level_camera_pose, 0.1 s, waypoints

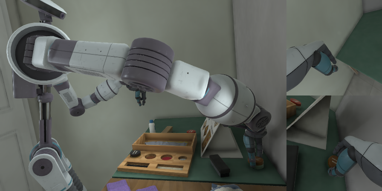R 415 439 769, 1 100 0, 59 -1 81, 64, tips 21 16 153, 30 100 154, 5 100 154. L -52 294 1547, 0 100 0, -76 0 -65, 0, tips 22 -44 153, 25 -72 155, 8 -54 93. Base. Camera 475, -2 15 99, 99 13 0
R604610442501600500559499581064t500500500i500500500m500500500 L487573637500600500424500435000t500500500i500500500m500500500 B500500500

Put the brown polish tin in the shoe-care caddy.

R604610442501600500559499581044t500512500i500489500m500489500 L487573637500600499424500435000t500500501 B500500501
